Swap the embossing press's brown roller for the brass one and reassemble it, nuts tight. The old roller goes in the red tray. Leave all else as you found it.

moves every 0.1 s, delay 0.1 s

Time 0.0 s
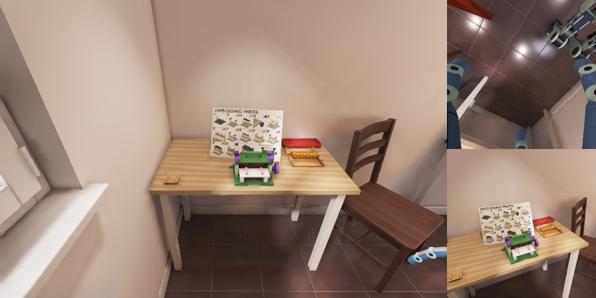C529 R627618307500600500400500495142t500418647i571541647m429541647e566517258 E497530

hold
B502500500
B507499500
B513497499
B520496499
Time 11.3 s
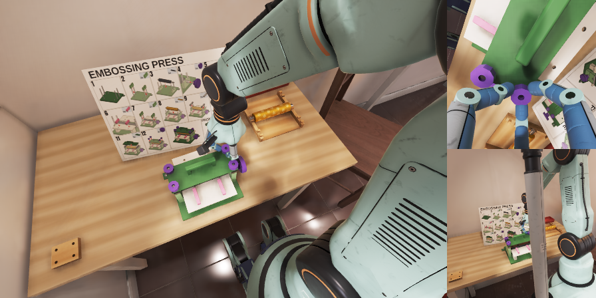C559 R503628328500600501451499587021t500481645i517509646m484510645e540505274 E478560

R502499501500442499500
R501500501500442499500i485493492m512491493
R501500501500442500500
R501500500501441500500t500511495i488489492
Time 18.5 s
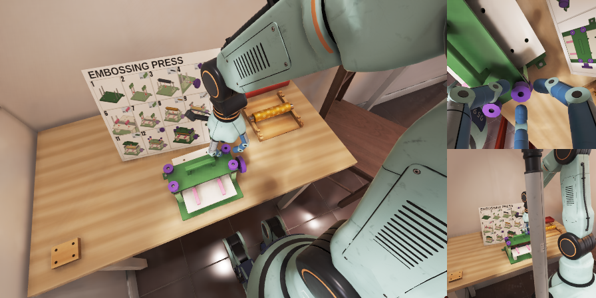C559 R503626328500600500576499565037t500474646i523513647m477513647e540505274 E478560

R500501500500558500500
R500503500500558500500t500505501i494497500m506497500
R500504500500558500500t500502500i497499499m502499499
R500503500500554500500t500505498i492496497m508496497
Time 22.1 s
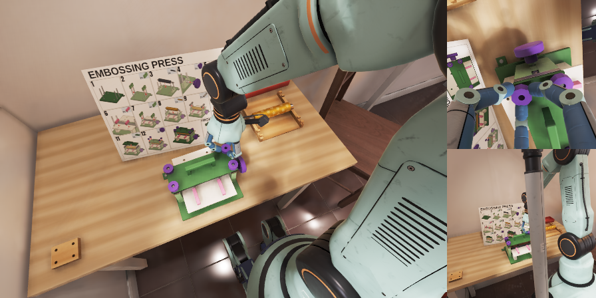C559 R503627328500600500469500405022t500481645i516509646m484509645e540505275 E478560

R500499500500446500500t500507497i489494494m511495495
R500499500500466500500t500502499i496498498m504498498
R500499500500487500500t500499500i501501500m499501500
R500498500t500497500i503501500m498502500
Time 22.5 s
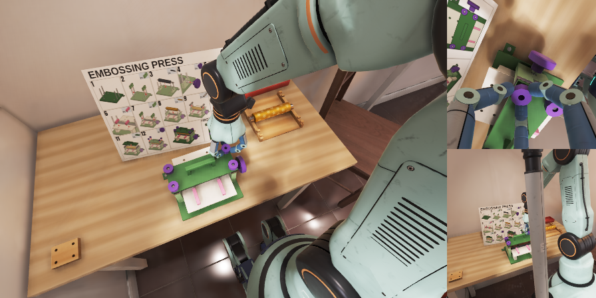C559 R503627328500600500531500405023t500480646i516510646m483509646e539505275 E478560

R500498500500505500500t500496500i504502500m497502500
R500497500500526500500i503501500
R500496500500547500500t500499500m497501500
R500497500500557500500i502501500m498501500
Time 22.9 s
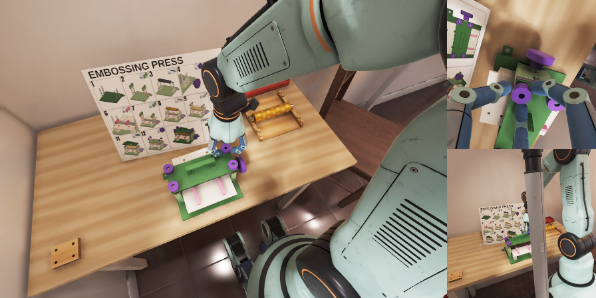C559 R503626328500600500506500400030t500476646i520512646m480511646e540505274 E478560

R500499500500558500500t500499500i502501500m498502500
R500500500500558500500t500498501i502501501
R500500500500558500500i502501501
R500500500500558500500
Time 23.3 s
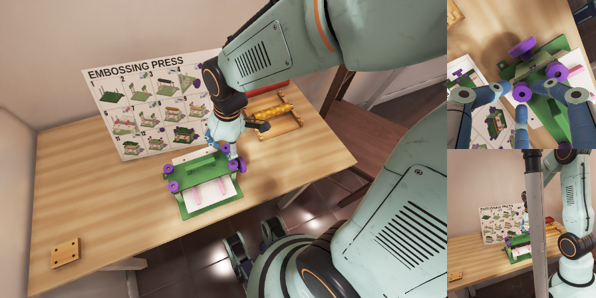C559 R503625328500600500427500432035t500475646i522513646m478513646e540505273 E478560

R500500500500558500500t500499500m499500501
R500500500500558500500
R500500500500558500500
R500500500499559500500
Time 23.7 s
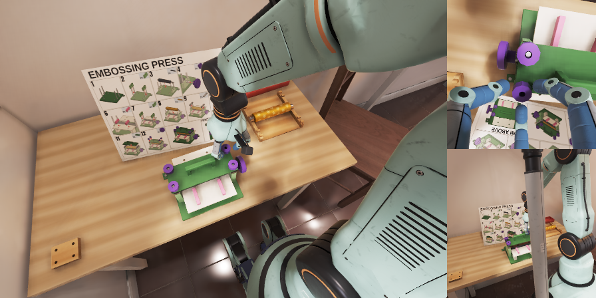C559 R503625328500600501401500513036t500474646i522512647m477513647e540505273 E478560

R499500500500558501500
R500501500500558500500
R500500500500558500500
R500500500500558500500
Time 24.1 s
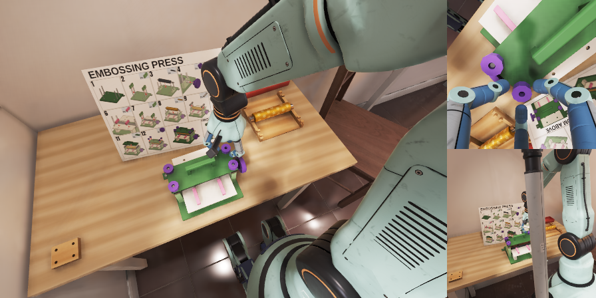C559 R503625328500600501447500585037t500474646i523513647m477513647e540505273 E478560

R500500500500558500500
R500500500500558501500
R500500500500558501500
R500500500500558500500
